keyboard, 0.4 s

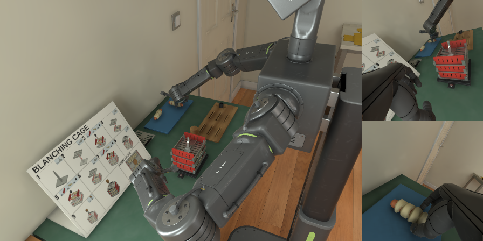R -58 827 1285, -20 94 29, 42 -18 89, 17, tips 13 19 105, 13 61 105, 5 37 63, -8 34 56, -18 33 50. L -100 722 667, 28 93 23, 32 14 -94, 18, tips 14 -18 90, 14 -61 91, 5 -36 62, -8 -34 56, -18 -33 50. Base. Camera 855, -3 59 81, 100 5 0

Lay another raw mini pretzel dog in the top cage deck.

R> x17 thumb 1 10 -2 index 1 -10 -2 middle 0 0 -3 ring 0 0 -3 little 0 0 -2
